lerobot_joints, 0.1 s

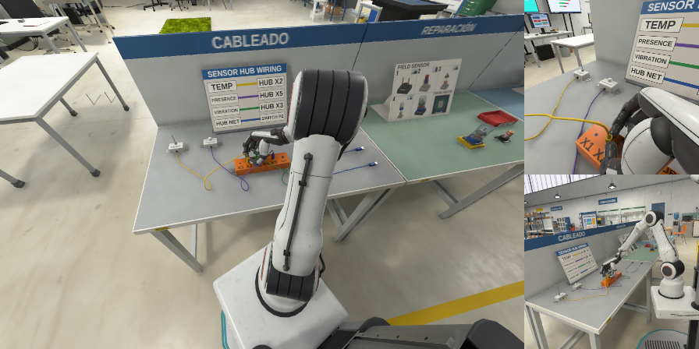R joints 44 18 117 -98 -68 125, 527 -157 47, 0 59 -81, 100 0 -1, 0, tips 24 52 155, 26 80 157, 9 63 91, -14 61 81, -31 59 73. Torso joints 447. Base. Camera 5 113 658, 53 -35 -77, -55 -84 0
{"j1.pos": 44.2, "j2.pos": 18.3, "j3.pos": 116.9, "j4.pos": -98.4, "j5.pos": -67.9, "j6.pos": 124.9, "grip.pos": 0, "thumb_x.pos": 24.2, "thumb_y.pos": 52.4, "thumb_z.pos": 154.6, "index_x.pos": 26.5, "index_y.pos": 80.4, "index_z.pos": 156.8, "middle_x.pos": 9.4, "middle_y.pos": 63.2, "middle_z.pos": 91.1, "ring_x.pos": -14.2, "ring_y.pos": 60.7, "ring_z.pos": 80.7, "little_x.pos": -31.0, "little_y.pos": 58.7, "little_z.pos": 73.1, "t1.pos": 446.7, "forward.pos": 0.0, "left.pos": 0.0, "turn_left.pos": 0.0}

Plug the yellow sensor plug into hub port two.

{"j1.pos": 44.2, "j2.pos": 18.1, "j3.pos": 116.9, "j4.pos": -98.4, "j5.pos": -68.0, "j6.pos": 125.0, "grip.pos": 6, "thumb_x.pos": 24.2, "thumb_y.pos": 43.4, "thumb_z.pos": 154.5, "index_x.pos": 24.3, "index_y.pos": 89.6, "index_z.pos": 156.7, "middle_x.pos": 9.4, "middle_y.pos": 61.9, "middle_z.pos": 99.3, "ring_x.pos": -14.2, "ring_y.pos": 57.7, "ring_z.pos": 91.8, "little_x.pos": -30.0, "little_y.pos": 56.2, "little_z.pos": 81.2, "t1.pos": 446.7, "forward.pos": 0.0, "left.pos": 0.0, "turn_left.pos": 0.0}
